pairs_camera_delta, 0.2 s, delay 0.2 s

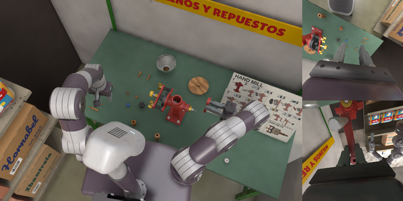R 276 21 1330, -91 -36 20, -41 84 -35, 20. L -212 -13 1255, 3 41 91, -99 -14 10, 42. Base. Camera 1515, -4 -41 -91

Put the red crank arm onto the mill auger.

R: position x=+3 y=+12 z=+23 rotation rx=-0.6 ry=-0.6 rz=+1.9 grip=-20 | L: position x=+0 y=+1 z=+0 | base forward=+0 left=+0 turn_left=+0.0
